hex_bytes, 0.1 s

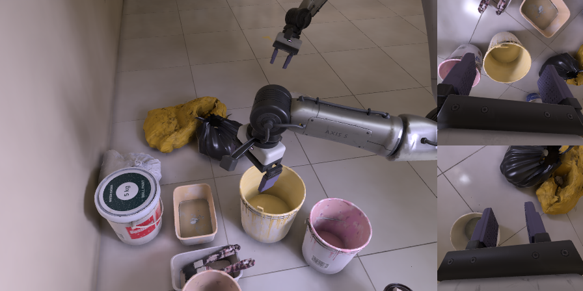R 230 623 1055, -37 80 -47, -93 -28 25, 42. L 73 534 451, -14 99 2, -57 -10 82, 94. Base. Camera 953, 0 71 70, 100 0 0

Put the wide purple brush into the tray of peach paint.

81A8348238008008008CE83F8107FB7FD807800000928826809
